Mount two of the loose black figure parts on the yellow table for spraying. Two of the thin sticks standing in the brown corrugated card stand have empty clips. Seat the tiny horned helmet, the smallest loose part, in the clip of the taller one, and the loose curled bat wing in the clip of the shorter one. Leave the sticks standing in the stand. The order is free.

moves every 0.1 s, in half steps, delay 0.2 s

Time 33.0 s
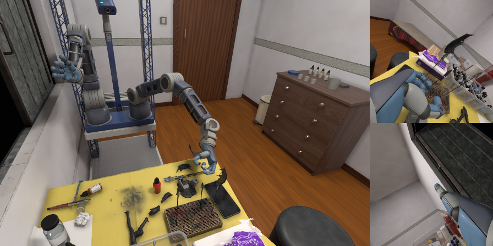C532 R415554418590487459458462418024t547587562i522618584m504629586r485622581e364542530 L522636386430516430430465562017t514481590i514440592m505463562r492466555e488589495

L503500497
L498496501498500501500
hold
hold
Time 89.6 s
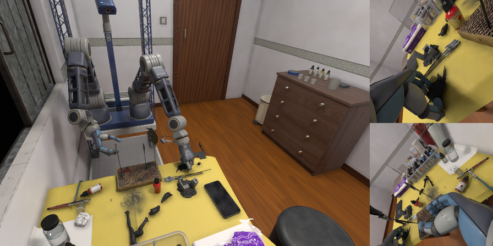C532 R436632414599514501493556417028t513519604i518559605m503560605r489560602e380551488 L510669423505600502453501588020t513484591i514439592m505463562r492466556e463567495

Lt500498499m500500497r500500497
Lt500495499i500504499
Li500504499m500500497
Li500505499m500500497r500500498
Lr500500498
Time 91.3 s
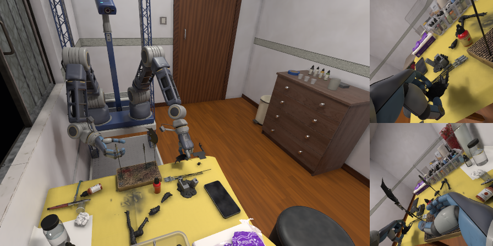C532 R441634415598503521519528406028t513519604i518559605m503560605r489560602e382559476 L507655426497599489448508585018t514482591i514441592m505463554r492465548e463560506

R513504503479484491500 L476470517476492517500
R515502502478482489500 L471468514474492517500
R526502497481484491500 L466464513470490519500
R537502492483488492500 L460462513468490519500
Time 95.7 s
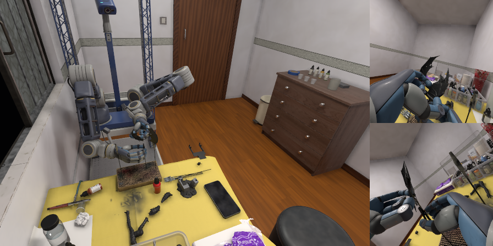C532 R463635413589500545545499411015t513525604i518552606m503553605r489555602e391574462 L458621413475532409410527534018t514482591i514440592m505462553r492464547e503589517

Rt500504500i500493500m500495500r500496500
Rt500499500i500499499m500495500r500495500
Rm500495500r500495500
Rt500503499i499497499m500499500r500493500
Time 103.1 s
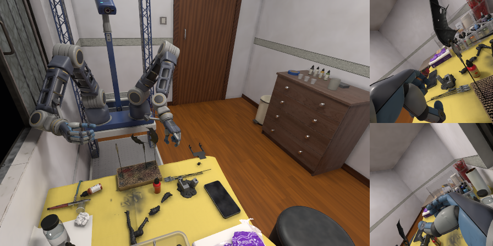C532 R422600395598500521521500402028t513519604i517560605m504559605r489560602e373557478 L494639424505594465434529570029t512489591i513432591m505464563r492466555e480559529

L539520498532506481500
L539520498532506481500
L541520497530506481500
L541522497530506481500
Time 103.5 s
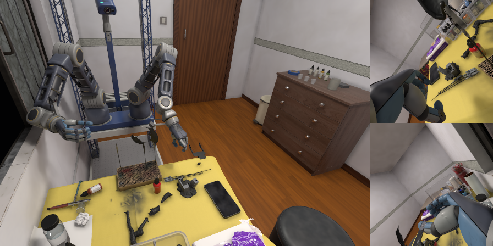C532 R421597393598500519519500402028t513519604i517560605m504559605r489560602e373556479 L503643424518598488441521578029t512489591i513432591m505464563r492466555e478561521

L539522498532506481500
L539522498532508481500
L540528502527506484500
L539538506521504486500
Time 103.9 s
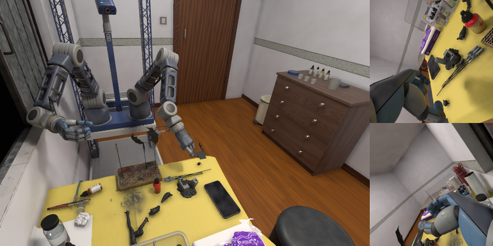C532 R421597393598500519519500402028t513519604i517560605m504559605r489560602e373556479 L512648423531595509447509584029t512489591i513432591m505464563r492466555e480566513

L531542508512502491500
L522536511505502497500
L512522507e516516500
L503510505
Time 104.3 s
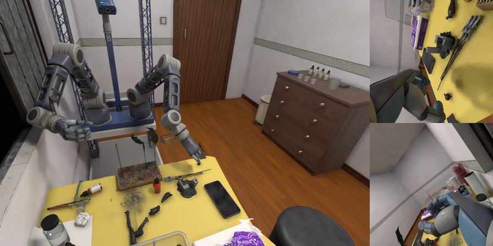C532 R421597393598500519519500402028t513519604i517560605m504559605r489560602e373556479 L521656424541588523450500587029t512489591i513432591m505464563r492466555e484572507

hold
hold
hold
L503504503498498501500t501495500i500505500
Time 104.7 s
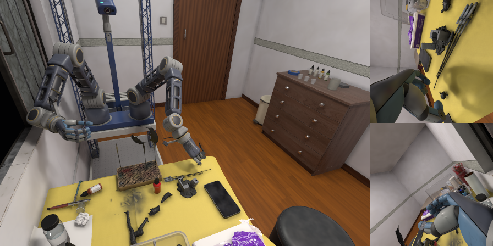C532 R421597393598500519519500402028t513519604i517560605m504559605r489560602e373556479 L523659425541588523451500587029t512489591i513432591m505464563r492466555e486574507

L505512505
L510520508500498500500i501505500
L510522508t501497500i501505500
L508520508
L508518506i500503500
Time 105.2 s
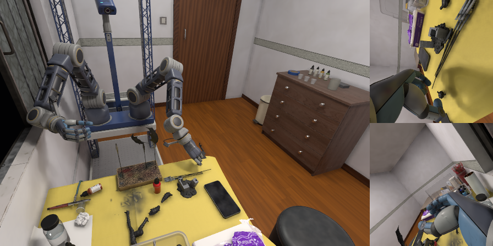C532 R421597393598500519519500402028t513519604i517560605m504559605r489560602e373556479 L524662426541588523450500587022t513485591i513436592m505464563r492466555e486575507

L508516506t500501499i500502499m500500499
L508512506t500499500i500501500m500500499
L505510505t499500500i500502500
L503508503t500497499i501504499m500500499r500500498
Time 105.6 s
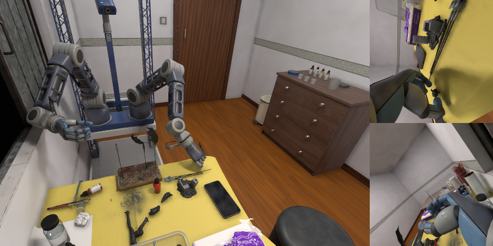C532 R421597393598500519519500402028t513519604i517560605m504559605r489560602e373556479 L526667427541588523450500586018t514483591i514440591m505463563r492466555e488577506

L503506503t500499500i500501500m500500501r500501500
Lt501498500i500499500m500500501r500500501
L501502502i499497501r500500501
hold
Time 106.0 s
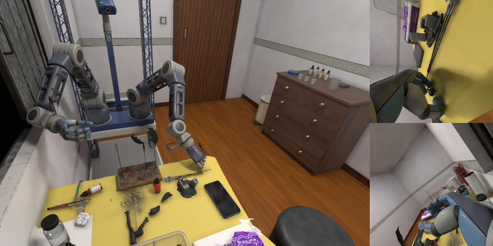C532 R421597393598500519519500402028t513519604i517560605m504559605r489560602e373556479 L527669428541588523450500587015t514481590i515443590m505463562r492466554e489578506

L501502502i499497502
Li499497502
Lt501495501i500503502
hold
Li501504501
Li501505500
Lt500498500i500505500
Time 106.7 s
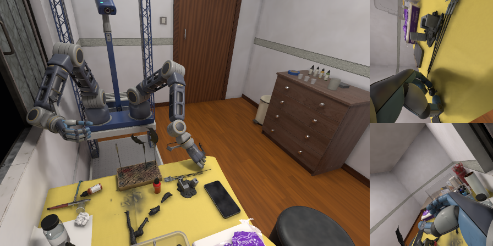C532 R421597393598500519519500402028t513519604i517560605m504559605r489560602e373556479 L527669428541588523450501587011t514477591i514444592m505464562r492466555e489578506

Li500505500
Lt500503500i501505500
hold
Li500505500
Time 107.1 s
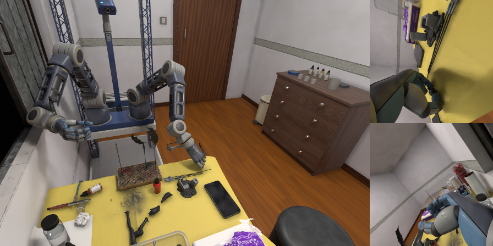C532 R421597393598500519519500402028t513519604i517560605m504559605r489560602e373556479 L527669428541588523450501586007t514475590i515447591m505464562r492466555e489578506

Li500504501
Li500504501
Lt500498500i500501500
Lt500495499i500502499m500500498r500500498
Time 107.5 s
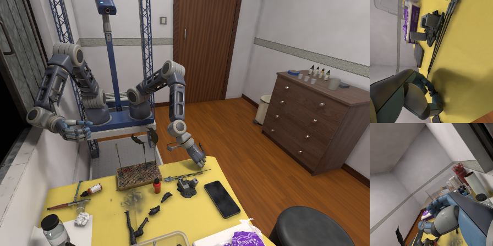C532 R421597393598500519519500402028t513519604i517560605m504559605r489560602e373556479 L527669428541588523450501586008t514478590i515452591m505464562r492466555e489578506

Lt501493498i501503498m500500497
Lt501495498r500500497
Lt501495498i501505498m500500497
Lm500500497r500500498
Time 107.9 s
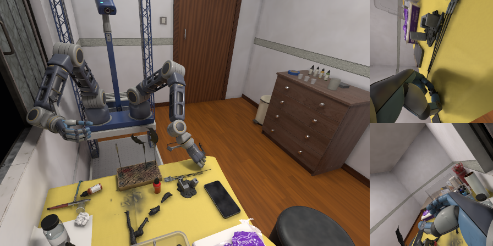C532 R421597393598500519519500402028t513519604i517560605m504559605r489560602e373556479 L527669428541588523450500586004t514475590i516452591m505463560r492466553e489578506

Lr500500498
hold
R499500502 L499502502m500500497r500500498
R504510507500494500500 L499498502
R509522512500490500500 L499492502r500500498
R515536517500484500500 L499486502i501506498m500500498r500499498
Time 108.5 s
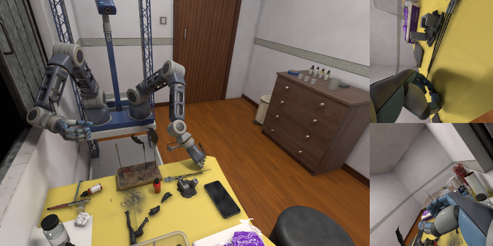C532 R421597394598500519519500402028t513519604i517560605m504559605r489560602e373556479 L527669428541588523450500586004t514474590i516452591m505463556r492466550e489578506

R520548521500478500500 L498476501t500498499i500505498m500499498
R526562528500470500500 L496462501t500500499i500503499m500499500
R531570531500466500500 L490448503499498502500m500500502r500499501
R531568516498472501500 L468434505492492510500e483464528
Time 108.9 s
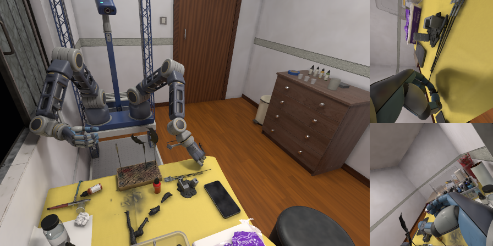C532 R425606398594500533533500406028t513519604i517560605m504559605r489560602e374560473 L527665428541588523450500587004t514474590i515452591m505463553r492465548e488577507

R529556498498478501500 L444426507488488516500m500500502r500500502
R523536485 L428424509485486521500
R515520479 L420428509483484523500
R507506486500500500500 L419432507484482525500t500498500m500500501
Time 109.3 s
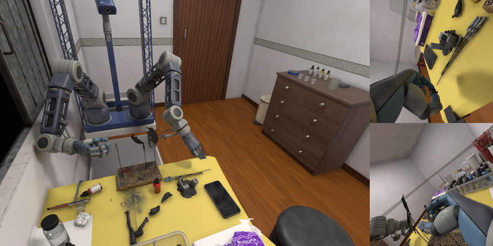C532 R431620400586500551551500414028t513519604i517560605m504559605r489560602e376570462 L518651429532593520445501583005t514475590i515452592m505463556r492465550e484569512

R501500496 L418434504482482526500t500499500
L416436504482482526500
L415436500482482526500
L418440495482482526500
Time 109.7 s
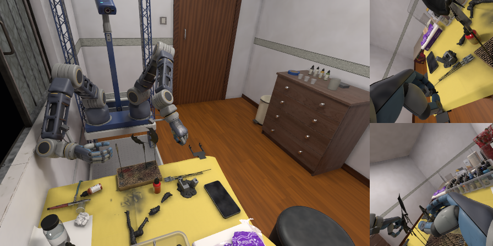C532 R433622398586500551551500414028t513519604i517560605m504559605r489560602e377573459 L497635430509599509433500574005t514475591i515452592m505463556r492465550e473557522

L419444491480482526500
L420448487481482528500
L420452480481482528500
L423456475482482526500
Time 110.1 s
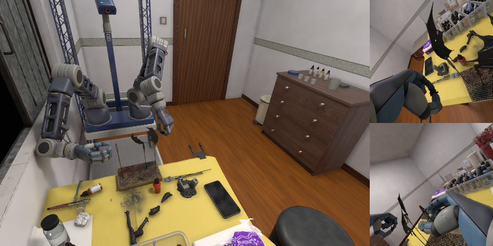C532 R433622398586500551551500414028t513519604i517560605m504559605r489560602e377573459 L479623427489599494424495564005t514475591i515452592m505463557r492465550e465551527

L424460471482482526500
L427466466480482526500
L428468464480482526500
L429472461480482526500
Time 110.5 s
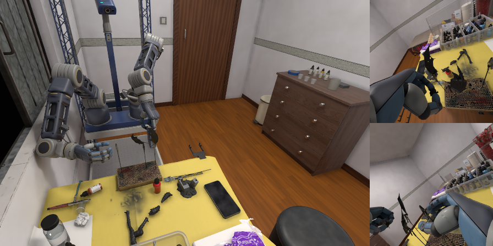C532 R433622398586500551551500414028t513519604i517560605m504559605r489560602e377573459 L464616422473594480418488556005t514475591i515452592m505463557r492465550e461550527

L430474457480482526500
L431478452480482526500
L434482449482484526500t500498499
L454490444485488521500i501504498
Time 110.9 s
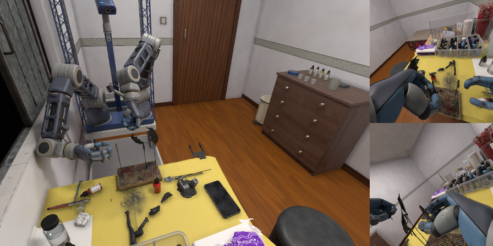C532 R433622398586500551551500414028t513519604i517560605m504559605r489560602e377573459 L448610412459584463414479546005t514475591i515452592m505463557r492465550e458550523

L476498442490490515500
L495504452
L505504465
L507502481498500501500i500503498
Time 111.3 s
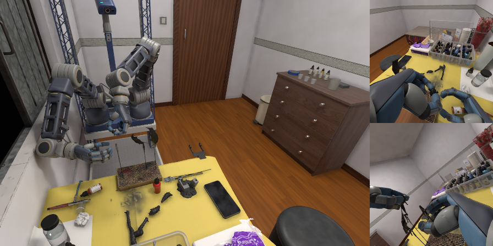C532 R433622398586500551551500414028t513519604i517560605m504559605r489560602e377573459 L439608399452573452414471541005t514475591i516452591m505463557r492465550e457553514

hold
Lt500499499
L499498504499500498500
hold
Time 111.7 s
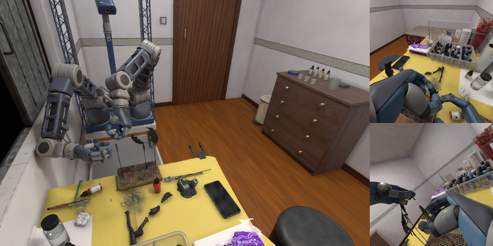C532 R433622398586500551551500414028t513519604i517560605m504559605r489560602e377573459 L440609395452573451414470541005t514475591i515452591m505463557r492465550e459556509

R502500499
R505504495 L501500502501500502500
R511506489 L501504502502502506500
R520506490 L503506503502502508500
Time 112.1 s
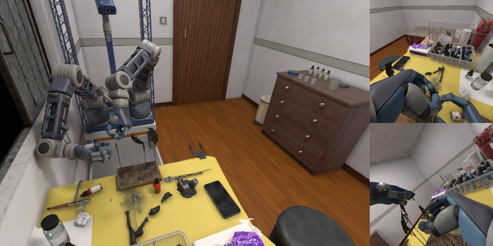C532 R433622397586500551551500414028t513519604i517560605m504559605r489560602e377574459 L440609396452573451413471541005t514475591i515452591m505463557r492465550e458556510

R528502495 L503508503502502508500
R527500499 L503508503502502506500
R522500504 L501506504502502506500
R516498506 L499502504501502504500
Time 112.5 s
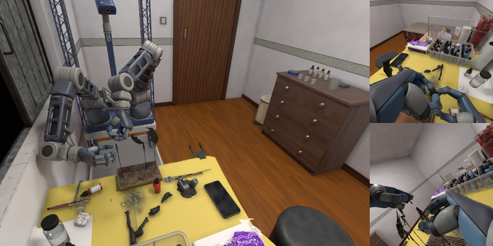C532 R438623395586500551551500414028t513519604i517560605m504559605r489560602e379576457 L440611396448571453416466542005t514475591i515452591m505463557r492465550e461557509

R510496506 L501502504501502502500
hold
R501498502
hold
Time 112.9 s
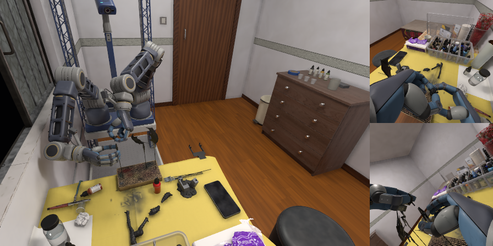C532 R441623396586500551551500414028t513519604i517560605m504559605r489560602e380576457 L441612396446570454417464543005t514475591i515452591m505463557r492465550e462558509

hold
Rt500504500i500496500m500496500r500495500
hold
Ri500496500m500496500r500495500
Rt500503500i500496500m500496500r500495500
Rt500503500i500496500m500496500r500495500
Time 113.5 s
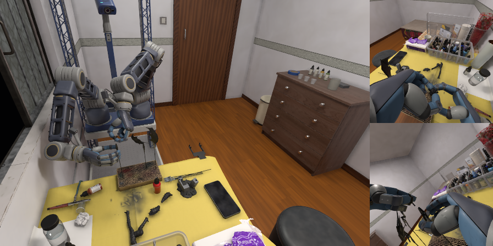C532 R441623396586500551551500414022t513522604i517556605m504556605r489556602e380576458 L441612396446570454417464543005t514475591i515452591m505463557r492465550e463558509

Rt500503500i500496500m500496500r500495500
Rt500503500i500495500m500495500r500495500
Rt500503500i500495500m500496500r500495500
Rt500504500i500495500m500495500r500495500
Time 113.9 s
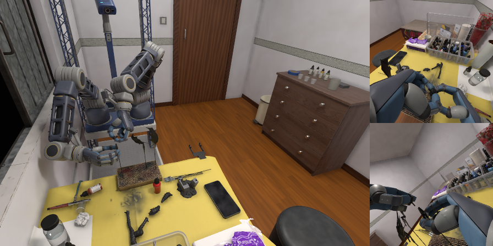C532 R441623396586500551551500414015t513524604i517553605m504552605r489551602e380576457 L441612396446570454417464543005t514475591i515452591m505463557r492465550e463558509

Rt500499500i500495500m500495500r500495500
Ri501500500m500495500r500495500
Rm500495500
Rt500506499i500497499m500500499r500497500
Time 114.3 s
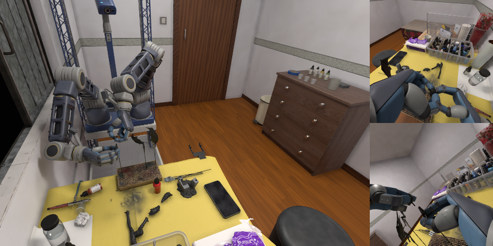C532 R441623396586500551551500414009t513527605i517548606m504547605r489546602e380576457 L441612396446570454417464543005t514475591i515452591m505463557r492465550e463558509

Rt501514497i499493498m500500499
Rt501520494i499489496m500498498r501497499
Rm500496498r501496498
Ri499490496m500495498r501496498
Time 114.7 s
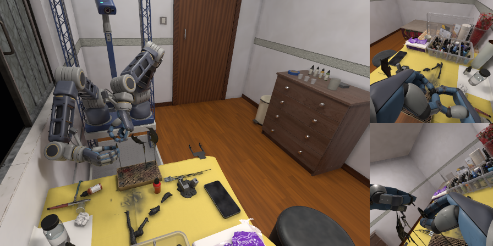C532 R441623396586500551551500414007t513527604i518546605m504545605r489543603e380576457 L441612396446570454417464543005t514475591i515452591m505463557r492465550e463558509

Rt503508498i499493498m500497499r500497499
Rr500498499
Rt503511496i500492497
Rt503510496i500494497
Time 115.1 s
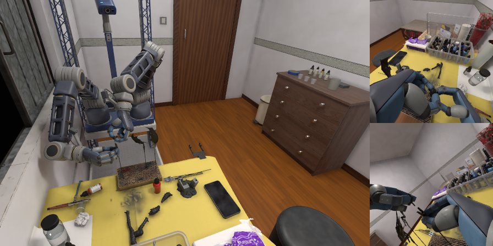C532 R441623396586500551551500414001t512531604i517545605m503544604r490541602e380576457 L441612396446570454417464543005t514475591i515452591m505463557r492465550e463558509

Rm500499499
Rt503510497 L501500502500498500500
Ri500494498r500499500 L501500502498496501500
Rr500500501 L501500502
